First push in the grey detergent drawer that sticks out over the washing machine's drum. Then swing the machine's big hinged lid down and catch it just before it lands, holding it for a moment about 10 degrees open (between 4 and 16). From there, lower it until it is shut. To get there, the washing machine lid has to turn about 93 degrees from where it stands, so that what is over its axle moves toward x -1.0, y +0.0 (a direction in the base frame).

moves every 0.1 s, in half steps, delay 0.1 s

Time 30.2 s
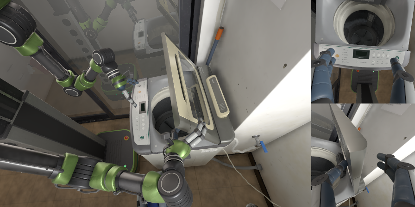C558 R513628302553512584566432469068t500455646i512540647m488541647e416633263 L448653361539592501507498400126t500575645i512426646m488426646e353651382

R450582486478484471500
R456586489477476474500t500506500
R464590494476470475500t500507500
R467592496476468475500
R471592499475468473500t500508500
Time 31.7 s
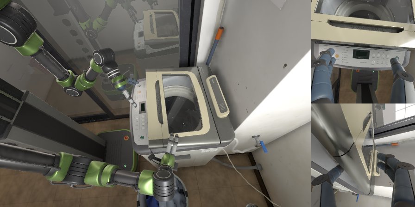C558 R494675300522532592524407526066t500458645i512540647m488541647e401642266 L448653361539592501507498400126t500575645i512426646m488426646e353651382

R501506497t500510499
hold
R502494496498500497500
hold
Rt500508499
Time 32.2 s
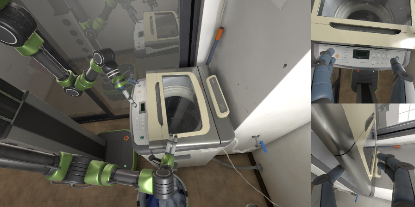C558 R494677300521534592521407530064t500459646i512540647m488541647e400642266 L448653361539592501507498400126t500575645i512426646m488426646e353651382

hold
hold
hold
L497500499
Rt500507499
L496500498
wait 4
Rt500507500
hold
Rt500506500
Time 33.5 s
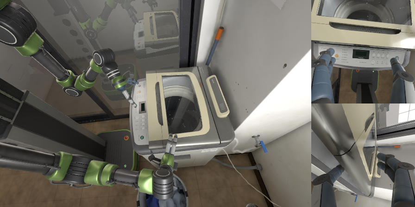C558 R494677300521534592520407530065t500458646i512540647m488541647e400642266 L448654361539592501507498400126t500575645i512426646m488426646e353651382

Rt500507499
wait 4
Rt500508499
hold
hold
R502498496498500497500
R501504495496498493500
R500510493497498490500
R500514493495498489500
R501516490495498489500
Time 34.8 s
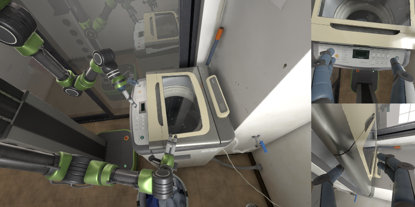C558 R494679300521534592518406530066t500458646i512540647m488541647e399643266 L448654361539592501507498400126t500575645i512426646m488426646e353651382

R501518490494496487500t500508498
R500514488494496490500
R498510489494496490500
R497504488490498492500
R496502486489498493500
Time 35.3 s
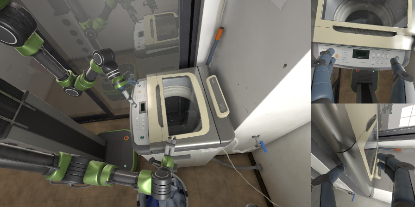C558 R493683299521534592510406533065t500458645i512540647m488541647e398643266 L448654361539592501507498400126t500575645i512426646m488426646e353651382

R495496484488500496500
R492494484486498497500t500507500
R491494482482498497500
R490494483480498498500
R486500485477498500500
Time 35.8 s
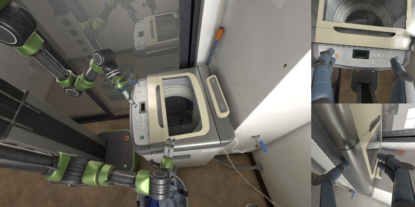C558 R492684296521541589507409540065t500459645i512540647m488541647e396644266 L448654361539592501507498400126t500575645i512426646m488426646e353651382

R486506488477498500500t500498500
R487518489477498500500t500494501
R489530493480496498500
R491544494486498499500
R492552495t500498500
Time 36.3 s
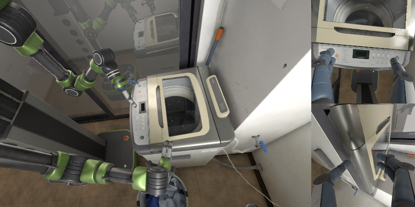C558 R490687293520553582506416554064t500460646i512540647m488541647e394645268 L448654361539592501507498400126t500575645i512426646m488426646e353651382

R495548496
R496540498
R499532498
R500528500
R498526501
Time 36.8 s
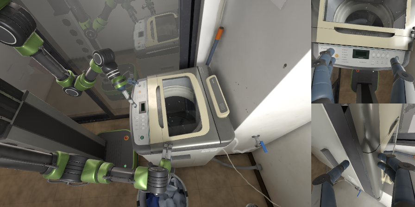C558 R489695292519556581505417556068t500458646i512543647m488543647e394645268 L448654361539592501507498400126t500575645i512426646m488426646e353651382

R499524503
Ri500496500m500496500
R499514503i500494500m500494500
Ri500492500m500492500
Ri500490501m500490501
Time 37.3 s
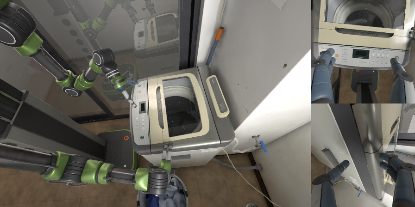C558 R489698292520555581505417555072t500458646i512547646m488547646e394645267 L448654361539592501507498400126t500575645i512426646m488426646e353651382

Ri500488501m500488501
Ri500487501m500487501
Ri500485500m500485500
Ri500484500m500485500
Rt500495500i500488500m500489500
R498504501t500487500i500498502m500498502
R498496492492500502500t500479500i500509502m500509502
R494476478488500503500t500480500i500515502m500513502
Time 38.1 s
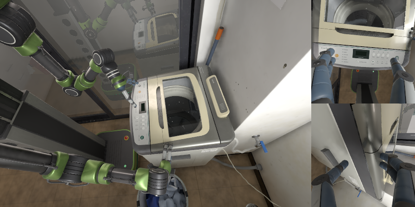C558 R489698292520555581504417555076t500453646i512547647m488547646e394645267 L448654361539592501507498400126t500575645i512426646m488426646e353651382

R491452461483502503500i500516501m500516501
R483430438480502502500i500512499m500512499
R475422417479502504500i500506498m500507498
R470426408477502505500i500502498 L496498500
R468436409480502505500
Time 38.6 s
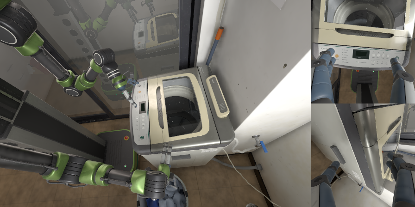C558 R488690283519563575506423563114t500434646i512565648m488565648e393645267 L448654361539592501507498400126t500575645i512426646m488426646e353651382

R473452425483500506500
R479466445488500503500
R486480466
R491490485496500500500
R494496494
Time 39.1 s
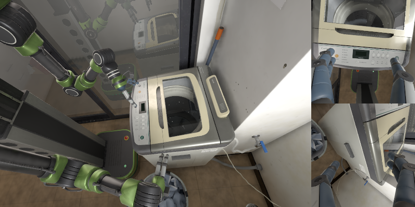C558 R483681269518571568509430571115t500433646i512566647m488566647e392645264 L448654361539592501507498400126t500575645i512426646m488426646e353651382

hold
hold
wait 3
R496496500
hold
hold
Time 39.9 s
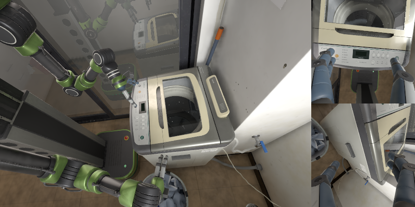C558 R483681268518572567509431572115t500433646i512566647m488566647e392645264 L448654361539592501507498400126t500575645i512426646m488426646e353651382

hold
hold
hold
hold
hold
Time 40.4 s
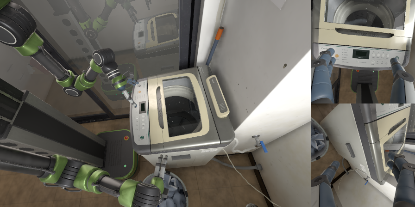C558 R482680268518572567509431572115t500433646i512566647m488566647e392645264 L448654361539592501507498400126t500575645i512426646m488426646e353651382

hold
hold
hold
hold
hold
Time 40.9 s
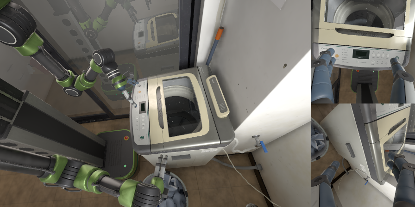C558 R482680268518572567509431572115t500433646i512566647m488566647e392645264 L448654361539592501507498400126t500575645i512426646m488426646e353651382

done
